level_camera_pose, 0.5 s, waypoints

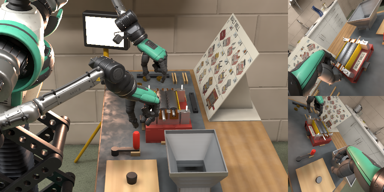R -7 655 1030, 0 100 0, 80 0 60, 18, tips 15 31 124, 23 63 125, 6 64 125, -10 40 66, -21 39 60. L 40 697 1377, 6 100 1, -90 5 44, 23, tips 15 -21 124, 15 -74 125, 6 -44 75, -10 -40 66, -22 -39 60. Base. Camera 858, 0 49 87, 100 0 0
R498664507500600500580500560018t500500500i500500500m500500500r500500500l500500500 L510674594506600501410505544023t500500500i500500500m500500500r500500500l500500500 B500500500

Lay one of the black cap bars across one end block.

Rt500501500l499500500 L510678615504600499427504568020t500497500i500504499m500500499r500500501
